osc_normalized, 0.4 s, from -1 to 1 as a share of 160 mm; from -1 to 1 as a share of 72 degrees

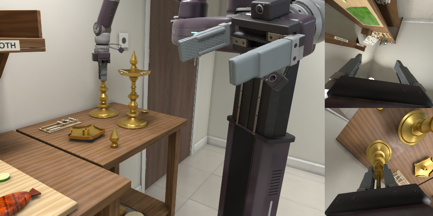R 333 -547 185, 1 -1 -100, -16 99 -1, 27. L 294 428 376, 94 13 -31, -18 98 -13, 94. Base. Camera 447 713 403, -31 -91 -28, -95 30 5

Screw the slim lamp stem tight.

[0.004, 0.000, 0.000, 0.000, 0.000, 0.000, 0.06, 0.000, 0.000, 0.000, 0.000, 0.000, 0.000, -1.00, 0.000, 0.000, 0.000]
